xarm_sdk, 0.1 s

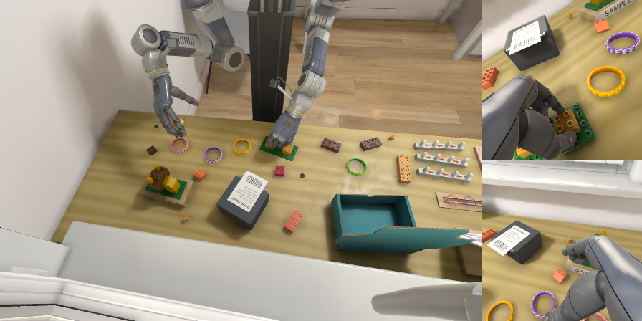R 351 -202 952, 6 57 -82, 99 -10 0, 96, tips 15 -12 123, 21 106 124, 4 106 125, -13 107 122, -28 104 102. L 301 50 785, -3 -28 -96, -96 29 -6, 14, tips 16 -27 124, 15 -66 125, 6 -45 64, -10 -42 57, -21 -41 52. Base. Camera 796 74 1521, -48 -14 -87, -16 98 -7
right.set_servo_cartesian([350.9, -202.1, 951.5, -179.9, -35.1, 84.0])
right.set_gripper_position(850)
right.move_thumb(15.0, -12.0, 123.1)
right.move_index(21.1, 105.7, 124.2)
right.move_middle(4.0, 106.3, 125.3)
right.move_ring(-12.5, 106.7, 121.6)
right.move_little(-28.1, 104.4, 102.2)
left.set_servo_cartesian([300.7, 49.6, 784.9, -176.6, -16.1, -107.6])
left.set_gripper_position(122)
left.move_thumb(16.2, -26.5, 123.8)
left.move_index(14.9, -65.9, 124.9)
left.move_middle(6.3, -44.6, 63.7)
left.move_ring(-9.7, -42.4, 56.8)
left.move_little(-21.4, -41.3, 51.7)
base.move(0.0, 0.0, 0.0)

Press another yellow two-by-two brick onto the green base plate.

right.set_servo_cartesian([351.1, -202.0, 951.4, -179.9, -35.1, 83.9])
left.set_servo_cartesian([299.3, 50.0, 775.0, -176.2, -16.0, -107.7])
left.set_gripper_position(3)
left.move_thumb(21.0, -68.4, 104.1)
left.move_index(23.7, -25.5, 103.4)
left.move_middle(6.3, -44.6, 62.7)
left.move_ring(-10.7, -43.4, 55.7)
left.move_little(-20.9, -41.3, 51.9)
base.move(0.1, -0.1, 0.0)
